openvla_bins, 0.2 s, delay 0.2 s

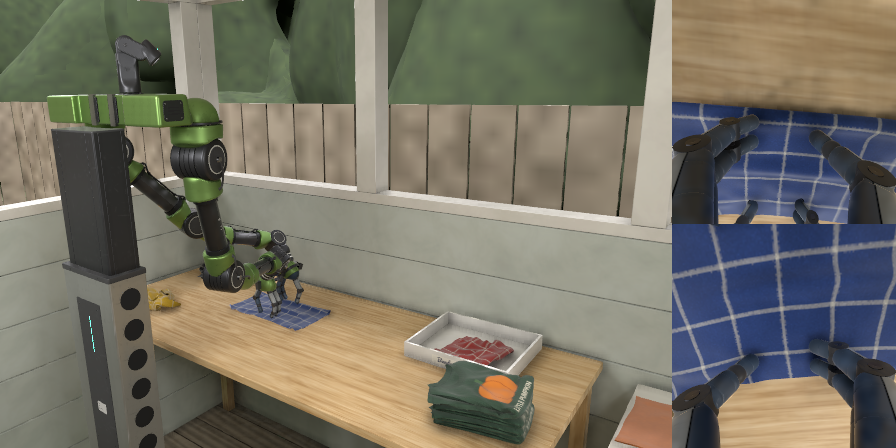R -263 333 2128, 2 97 25, 78 14 -60, 53, tips 0 -35 146, 12 34 147, -12 35 146. L -183 296 2227, 2 97 25, 80 14 -59, 52, tips 0 35 146, 12 -34 147, -12 -34 147. Base. Camera 1659, -2 -97 -25

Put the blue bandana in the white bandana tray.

128 128 128 128 128 128 107 128 128 128 128 128 128 128 128 128 128 129 128 128 128 128 107 128 128 128 128 128 128 128 128 128 128 128 128
